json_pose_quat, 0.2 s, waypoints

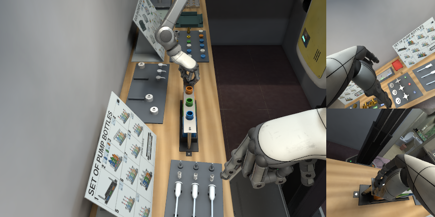R 506 -188 994, 0 -1 -100, -88 47 -1, 18, tips 16 33 134, 26 68 135, 7 67 135, -11 46 60. L 414 537 1388, 0 0 -100, -100 0 0, 74, tips 9 10 133, 16 -112 134, 6 -47 80, -11 -44 72. Base. Camera 550 769 1760, 6 -71 -70, -100 -4 -4
{"right": {"position": [0.506, -0.188, 0.994], "rotation": [0.004, 0.512, -0.859, 0.005], "gripper": 0.018, "thumb": [0.016, 0.033, 0.134], "index": [0.026, 0.068, 0.135], "middle": [0.007, 0.067, 0.135], "ring": [-0.011, 0.046, 0.060]}, "left": {"position": [0.414, 0.537, 1.388], "rotation": [0.002, 0.707, -0.707, 0.000], "gripper": 0.074, "thumb": [0.009, 0.010, 0.133], "index": [0.016, -0.112, 0.134], "middle": [0.006, -0.047, 0.080], "ring": [-0.011, -0.044, 0.072]}, "base": [0.000, 0.000, 0.000]}

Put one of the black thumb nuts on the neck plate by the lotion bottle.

{"right": {"position": [0.506, -0.189, 0.993], "rotation": [0.002, 0.302, -0.953, -0.001], "gripper": 0.003, "thumb": [0.015, 0.048, 0.130], "index": [0.024, 0.060, 0.133], "middle": [0.007, 0.062, 0.134]}, "left": {"position": [0.414, 0.537, 1.389], "rotation": [0.001, 0.707, -0.707, 0.000], "index": [0.017, -0.113, 0.135], "middle": [0.006, -0.047, 0.081]}}
